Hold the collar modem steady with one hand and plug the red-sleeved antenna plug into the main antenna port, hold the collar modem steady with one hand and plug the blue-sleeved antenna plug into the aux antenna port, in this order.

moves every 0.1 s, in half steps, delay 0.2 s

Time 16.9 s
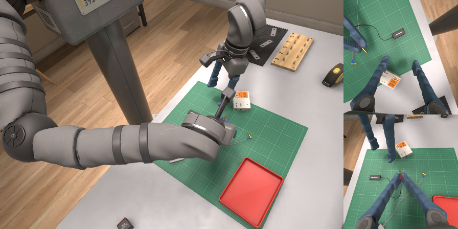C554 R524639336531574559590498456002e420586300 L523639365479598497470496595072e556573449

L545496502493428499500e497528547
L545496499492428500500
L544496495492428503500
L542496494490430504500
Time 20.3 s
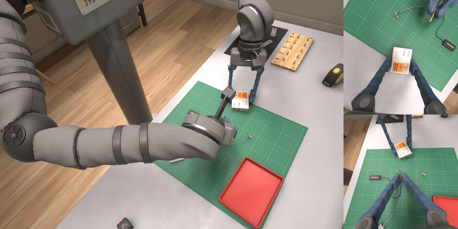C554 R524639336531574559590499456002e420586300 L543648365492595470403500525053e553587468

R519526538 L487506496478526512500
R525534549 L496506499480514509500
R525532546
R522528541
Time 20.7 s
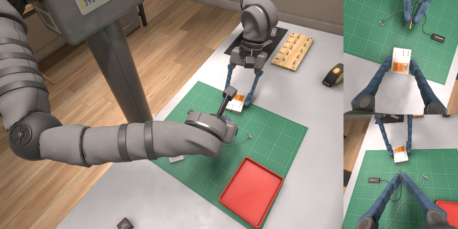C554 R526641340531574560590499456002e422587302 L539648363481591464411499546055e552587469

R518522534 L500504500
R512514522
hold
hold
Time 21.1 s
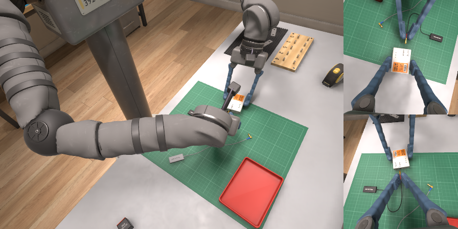C554 R529646347531574560590499456002e426590305 L539648363479590462412500548054e552588471

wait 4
R503500500 L500500500496500501500
L500496500490500504500
R504500501499500499500 L500494503483500509500
R504500501 L500492503479498510500
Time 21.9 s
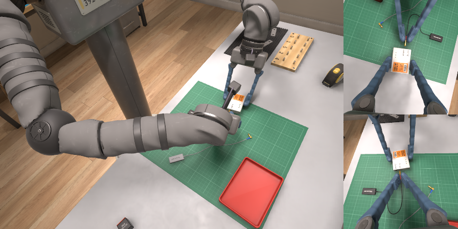C554 R530647347531574559590498456002e427591306 L539648363479590462412500548054e552588472

L503494503483498509500
hold
hold
hold
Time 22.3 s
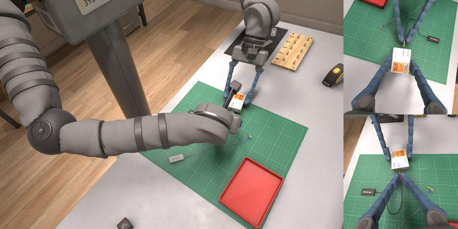C554 R531647348531574559590498456002e427591306 L539647363474584453412500547054e550591478

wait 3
R501500504501500501500
R503500506
R504500507
R504500507500498503500
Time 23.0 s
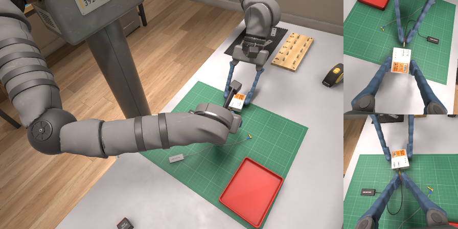C554 R531647348531574559590498456002e427591306 L539646363474583451412500547054e550591478

R503500508
R503500508
R503500506500500500500
R501500504
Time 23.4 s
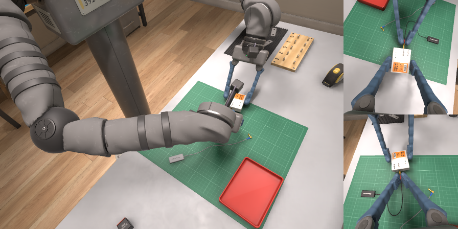C554 R531647349530575560590499456002e429590307 L539646363474583451412500547054e550591478

L499498499
hold
hold
R500502503
hold
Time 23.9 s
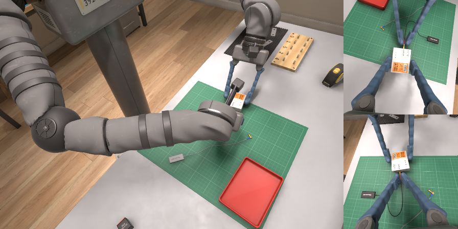C554 R532647349530575560590499456002e429590307 L539646364474584452412500547054e550591478

hold
hold
R501502501
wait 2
R501502504 L497498497
R502502507e502510507 L497498494
R504502510e502510507 L496498493
R504502513
R506504514 L494498492
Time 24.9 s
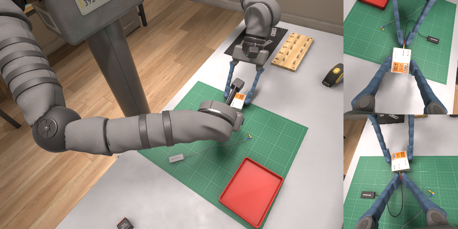C554 R532647350530575560590499456002e429591307 L540647363474584452412500547054e550591478

R506504517 L493498490
R506504517 L491498489
R506502520 L490496487
L491496489
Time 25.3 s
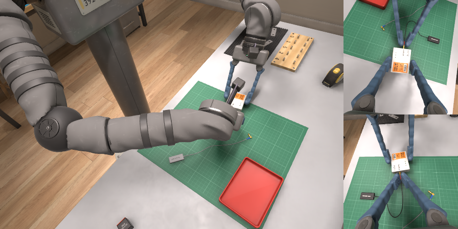C554 R532647350530575559590499456002e430591308 L540647363474584452412500547054e550591478

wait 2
R505502515
R502502513 L491498492
R500502508 L494498494
R499500504 L496498499e494510503
R499500501 L499500501
R499502499
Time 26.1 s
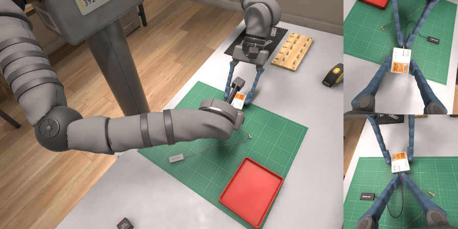C554 R532647350530575559590499456002e430591308 L540646363474584452412500547054e550591478

R499502499
hold
R500502500
L500498500
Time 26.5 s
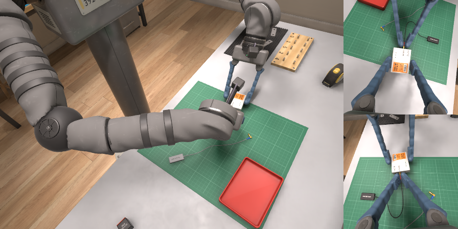C554 R532647351530574560590499456002e430591308 L539647363474583451412500547054e549592478

hold
R500500500
hold
hold
R501500501500500500510
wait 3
R500502500
hold
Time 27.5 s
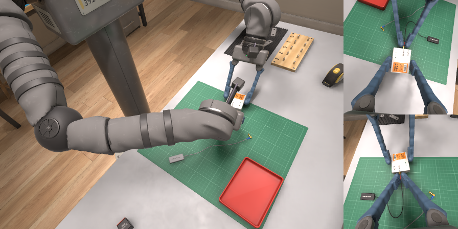C554 R532647351530574560590499456002e430591308 L539646363474584452412500547054e549592478

hold
hold
R496476493
R491454483 L500502500501500499500
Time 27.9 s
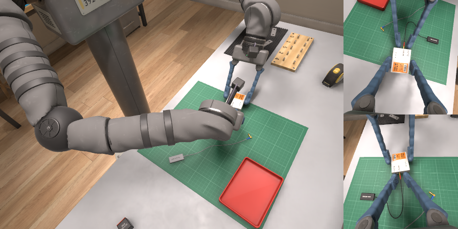C554 R532647351530574560590499456016e430592308 L539646363474583451412500547054e549592478

R482436464500502500500 L499506499513500493500
R472434448501504499508 L497510497522500488516
R459442430503510497500 L499508496522500488500
R448454416504516496500
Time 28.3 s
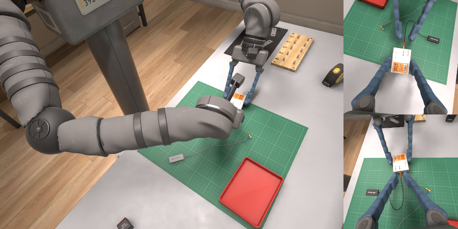C554 R530639347530575559590499456016e428589305 L539647363476586455412500547054e550591477

R440468406504522496500
R436476402506526494500
R435480401506528494500
R435482398507528493500 L499496499
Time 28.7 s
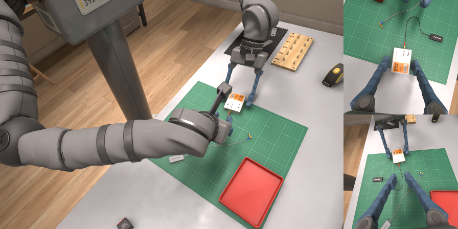C554 R521632332538573557584498446024e415585298 L539648363479590461412500547070e551589472

R433484399508528494500 L494470494503494503500
R433484396508528494500 L487444487507486507464
R433484399510528493500 L476442476512472514500
R433482399510528493500 L463460467516460518500
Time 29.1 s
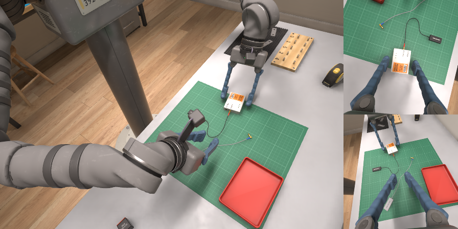C554 R509628314551569552574497432024e396585294 L539645362479590462411499546070e552589471

R433482399510528490500 L453482457520450522500
R432482398510528490500 L447492451523444525500
R433484396511528491500 L445498450524442526500
R438484403510526493500 L445498450524440526500
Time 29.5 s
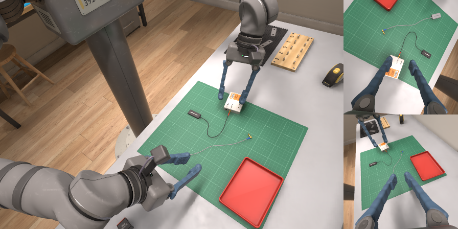C554 R497625297563563546561498421024e379583294 L532638356478591466404485522038e552587463

R456488433 L445500450524440524500
R477494466503508497500 L444500449524440524500
L444500449526440522500
L447500449527438521500e463518423
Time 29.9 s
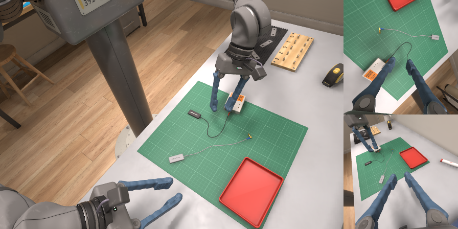C554 R487623282571558540549500413024e368580295 L522638348475592471406469483034e549590450

L444500449527438521500
L444500449526438519500
L444498449527440518500e469496428
L445498450529440516500e469486428
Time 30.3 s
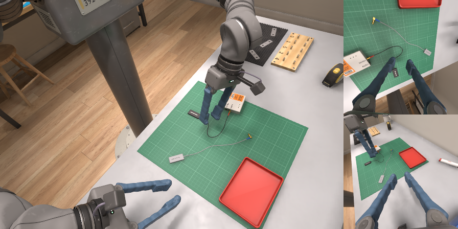C554 R487623281571557540549500413024e367580295 L514638340473593476422464449034e543593436

L445498450529440516500e473478430
L445500450527438515500e466484431
L445498450529438514500e463480431
L444498449529438514500e459480433
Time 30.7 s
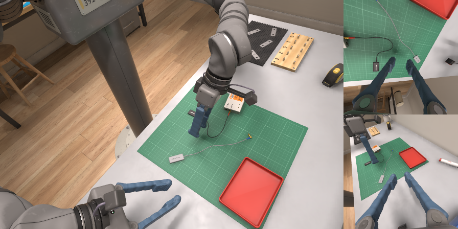C554 R487623281571558540549500413024e367580295 L503638330470594483454470416034e537592424

L444498449530438512500e454480433
L445500450528440511500e455476434
L450502454527444509500e452478440
L455504460523450508500
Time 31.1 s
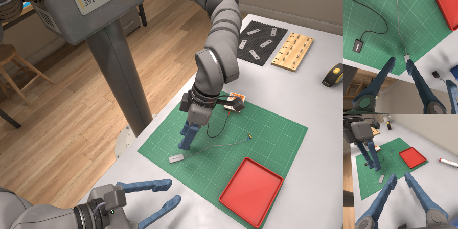C554 R487623281571558540549500413024e367580295 L493638321468594488492485402034e530588411

L470508471517464505500
L480514483510476504500
L491512492
L496506496501496501500
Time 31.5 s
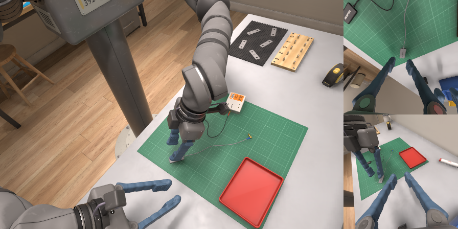C554 R487623281571558540549500413024e367580295 L486639314467594492519499402034e522585402

hold
hold
hold
L501520499499500499496
